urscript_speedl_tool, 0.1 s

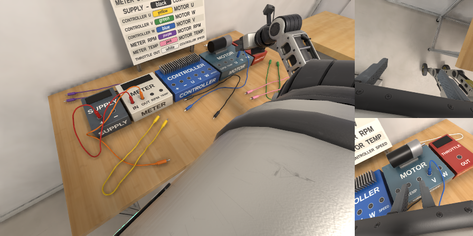R 275 332 607, -17 68 71, 97 -1 25, 25. L -487 263 -177, -11 98 16, 83 0 56, 110. Base. Head -43 54. Camera 479, 0 81 58, 100 0 0

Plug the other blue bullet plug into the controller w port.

speedl(in_tool([-0.057, -0.117, -0.057, -0.34, -0.35, 0.35]), a=5) # right
rq_move(198) # right
speedl(in_tool([0.000, 0.000, 0.000, 0.00, 0.00, 0.00]), a=5) # left
rq_move(0) # left
set_base([0.000, 0.000, 0.00])
set_head([0.00, 0.00])
